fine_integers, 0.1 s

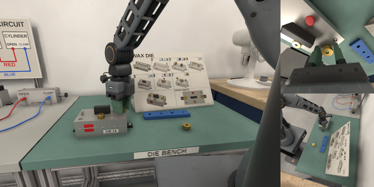R 372 293 79, 0 0 -100, 84 -54 0, 36. Base. Camera -90 234 276, 95 -2 -30, -2 -100 -1
37200,29328,7859,-27514,-15122,-28,3602,0,0,0

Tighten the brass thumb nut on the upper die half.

37187,29321,7875,-23763,-20515,-20,3602,8,2,0
